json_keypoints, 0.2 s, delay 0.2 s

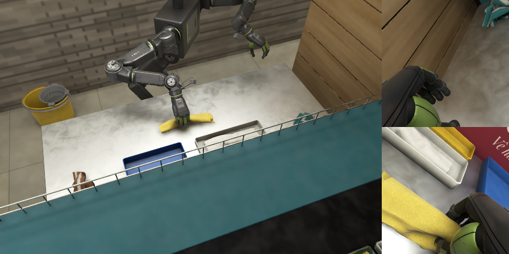R 252 -506 892, 1 4 -100, 67 -74 -2, 11, tips 16 34 123, 21 60 125, 4 60 124, -13 57 121, -27 59 110. L 498 0 1001, 17 0 -98, -98 5 -17, 41, tips 15 -19 124, 21 -75 125, 4 -75 125, -12 -75 121, -27 -77 110. Base. Camera 706 -1508 2164, -25 59 -77, 93 36 -2
{"right": {"points": [249.9, -510.0, 1012.3, 241.3, -494.4, 892.7, 261.9, -517.2, 892.2], "thumb": [15.5, 34.3, 123.1], "index": [21.0, 59.6, 125.0], "middle": [3.9, 60.5, 124.4], "ring": [-12.7, 57.4, 121.2], "little": [-27.4, 58.5, 109.6]}, "left": {"points": [476.7, 0.3, 1119.4, 467.6, 1.4, 996.0, 527.5, -1.8, 1006.6], "thumb": [14.6, -19.1, 124.4], "index": [21.1, -75.0, 125.3], "middle": [4.0, -75.1, 125.4], "ring": [-12.0, -75.4, 121.4], "little": [-27.4, -77.3, 109.7]}, "base": [0.0, 0.0, 0.000]}

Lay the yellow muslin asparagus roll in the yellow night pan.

{"right": {"points": [250.9, -510.8, 1030.4, 246.1, -499.2, 910.6, 259.5, -514.1, 910.3], "thumb": [15.5, 37.4, 122.1], "index": [21.0, 56.5, 124.0], "middle": [4.0, 59.9, 123.7], "ring": [-12.6, 57.2, 121.1], "little": [-27.3, 58.2, 109.6]}, "left": {"points": [476.6, 1.0, 1119.5, 467.4, 2.1, 996.1, 527.5, -1.2, 1006.7], "thumb": [14.7, -19.6, 124.4], "index": [21.0, -74.3, 125.2], "middle": [4.1, -74.5, 125.4], "ring": [-12.5, -74.9, 121.4], "little": [-27.3, -76.9, 109.7]}, "base": [0.1, -0.2, 0.000]}
